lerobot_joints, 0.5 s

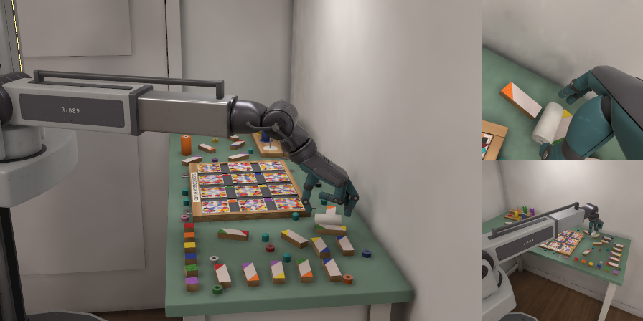R joints 5 90 182 5 -53 -8, 819 -38 47, 0 0 -100, 100 3 0, 70, tips 15 5 122, 24 90 123, 6 90 123, -9 31 78, -18 32 70. Torso joints 550. Base. Camera 814 -1173 557, -16 93 -34, 99 17 0
{"j1.pos": 4.9, "j2.pos": 89.8, "j3.pos": 181.8, "j4.pos": 4.9, "j5.pos": -53.3, "j6.pos": -8.2, "grip.pos": 75, "thumb_x.pos": 14.9, "thumb_y.pos": 5.3, "thumb_z.pos": 122.1, "index_x.pos": 23.9, "index_y.pos": 90.2, "index_z.pos": 122.7, "middle_x.pos": 6.4, "middle_y.pos": 89.8, "middle_z.pos": 122.8, "ring_x.pos": -8.6, "ring_y.pos": 31.2, "ring_z.pos": 78.3, "little_x.pos": -18.3, "little_y.pos": 32.0, "little_z.pos": 70.4, "t1.pos": 550.2, "forward.pos": 0.0, "left.pos": 0.0, "turn_left.pos": 0.0}

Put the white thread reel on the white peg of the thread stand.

{"j1.pos": 4.9, "j2.pos": 87.8, "j3.pos": 181.8, "j4.pos": 5.0, "j5.pos": -51.4, "j6.pos": -8.4, "grip.pos": 75, "thumb_x.pos": 14.9, "thumb_y.pos": 5.1, "thumb_z.pos": 122.1, "index_x.pos": 23.8, "index_y.pos": 89.6, "index_z.pos": 122.4, "middle_x.pos": 6.3, "middle_y.pos": 89.7, "middle_z.pos": 122.8, "ring_x.pos": -9.0, "ring_y.pos": 31.0, "ring_z.pos": 77.9, "little_x.pos": -18.0, "little_y.pos": 32.3, "little_z.pos": 71.1, "t1.pos": 550.3, "forward.pos": -0.1, "left.pos": 0.0, "turn_left.pos": 0.0}
